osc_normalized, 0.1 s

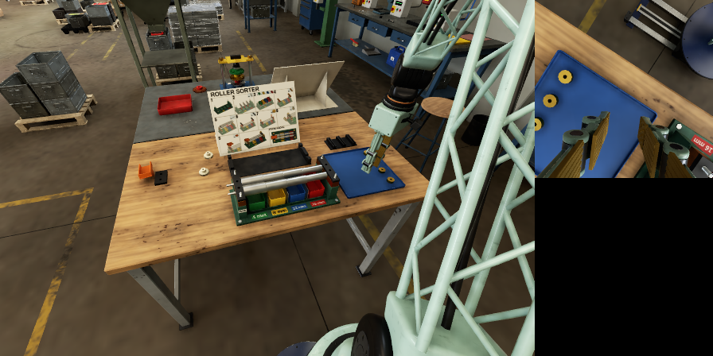R 600 -363 151, 0 2 -100, -42 91 2, 45. Base. Head -15 45. Camera 59 189 738, 68 -18 -71, -26 -97 0

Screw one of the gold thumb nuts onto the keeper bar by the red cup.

[0.005, -0.128, -0.058, 0.000, 0.002, 0.093, 0.48, 0.000, 0.000, 0.000, 0.000, 0.000]
